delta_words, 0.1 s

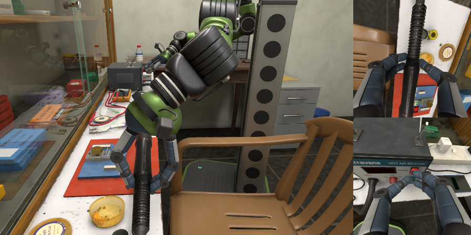R -149 258 1315, -81 59 6, -7 -21 97, 4, tips 0 -11 146, 12 10 146, -12 10 147. L -54 258 345, -17 96 -21, -97 -20 -15, 20, tips 0 20 145, 12 -17 145, -12 -19 145. Base. Camera 348, 1 38 93, 100 -2 0

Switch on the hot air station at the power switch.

R left 5 down 2 open 1t500500500i500500500m500500500 L up 1 tipaway 0 close 15t500471486i500525488m500525490 B500500500
